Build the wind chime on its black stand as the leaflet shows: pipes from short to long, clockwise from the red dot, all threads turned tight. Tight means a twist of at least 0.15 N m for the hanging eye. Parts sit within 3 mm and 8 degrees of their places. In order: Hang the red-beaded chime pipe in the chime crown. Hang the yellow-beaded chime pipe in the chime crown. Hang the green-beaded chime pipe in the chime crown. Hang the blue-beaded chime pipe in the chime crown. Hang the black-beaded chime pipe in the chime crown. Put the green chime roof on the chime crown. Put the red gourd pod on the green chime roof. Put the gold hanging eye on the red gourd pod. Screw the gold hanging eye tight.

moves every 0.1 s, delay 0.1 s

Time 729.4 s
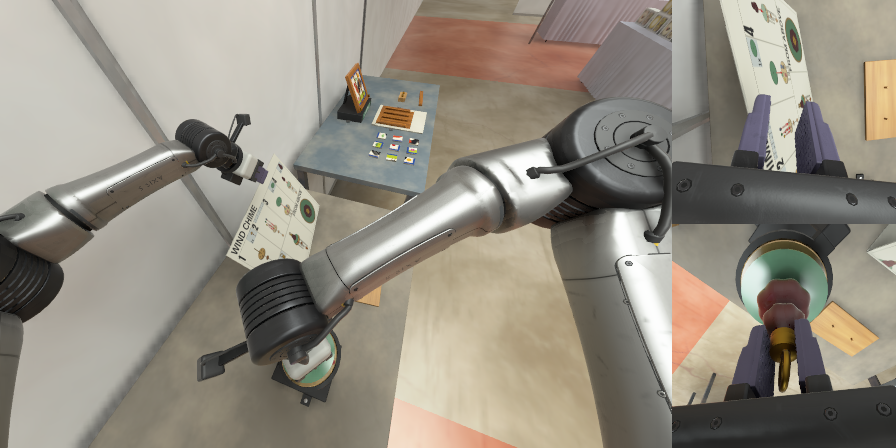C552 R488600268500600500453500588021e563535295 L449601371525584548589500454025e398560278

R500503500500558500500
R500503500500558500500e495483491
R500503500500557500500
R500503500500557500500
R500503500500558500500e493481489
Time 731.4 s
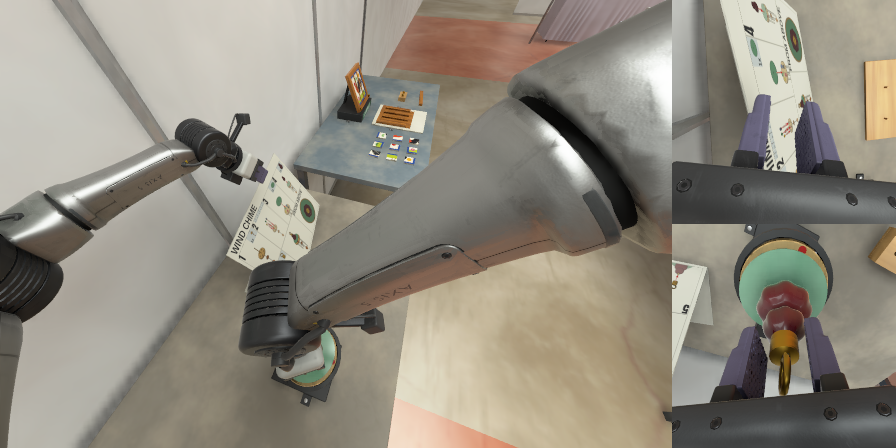C552 R488601268500600500527500404035e547498267 L449600371525584548589500454025e398560278

hold
R500500499500477500500
R500499499500455500500
R500498500500445500500
R500498501500445500500
R500498501500444500500
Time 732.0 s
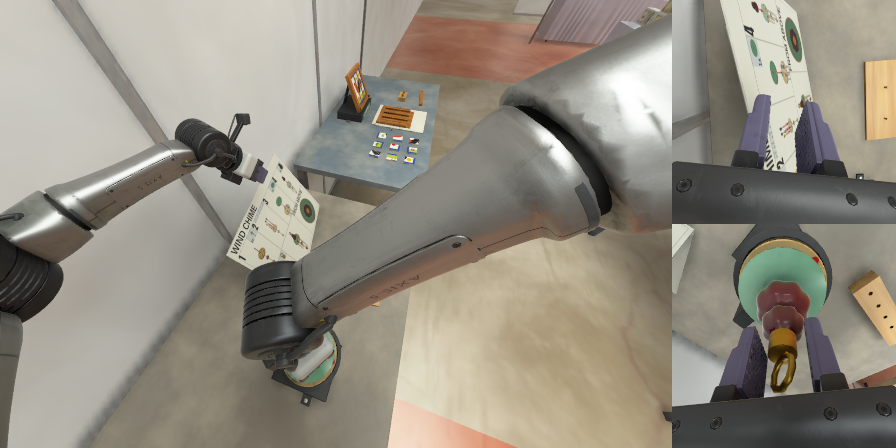C552 R488601268500600500570500428035e552503274 L449600371525584548589500454025e398560278

R500498500500444500500
R500498500500445500500
R500498500500445500500
R500498500500444500500
R500498500500444500500e507519513
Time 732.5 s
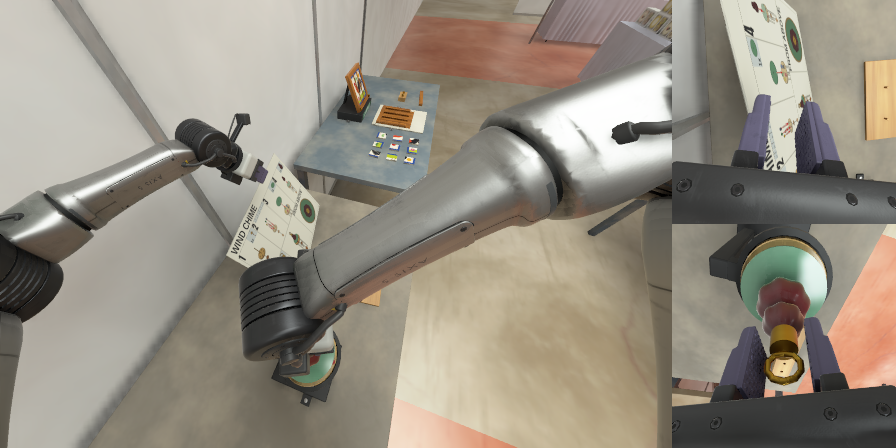C552 R488599268500600499598500519035e559515284 L449600371525584548589500454025e398560278

R500499500500444501500
R500499500500444501500
R500498500500445500500e504517510
R500498500500445500500
R500498500500444500500
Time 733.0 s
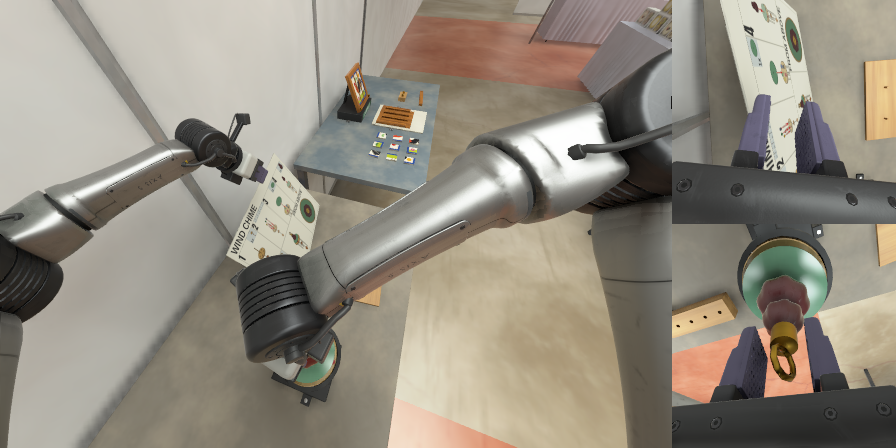C552 R488598268500600500538500593035e562525291 L449600371525584548589500454025e398560278

R500499500500444500500
R500498500500444500500e502515507
R500498500500445500500
R500498500500444500500
R500499500500444500500
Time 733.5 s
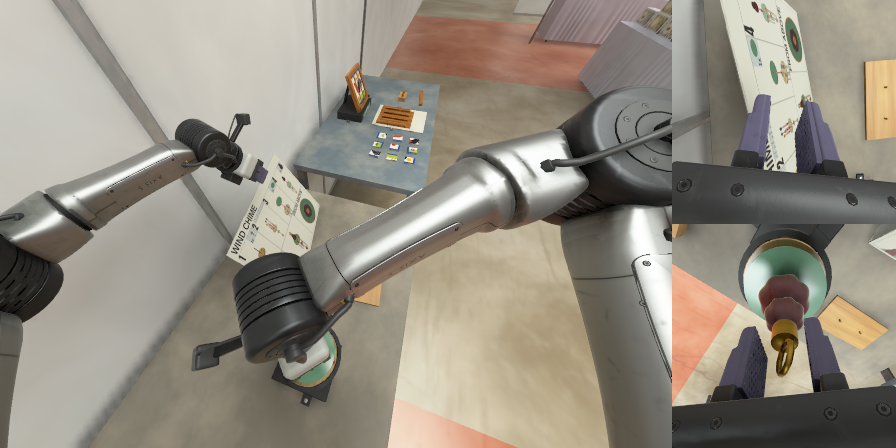C552 R488597268500600500443500582035e564533295 L449600371525584548589500454025e398560278

R500498500500444500500e501514505
R500498500500444500500
R499498500500444500500
R500498500500445500500e500513504
R500498500500444500500
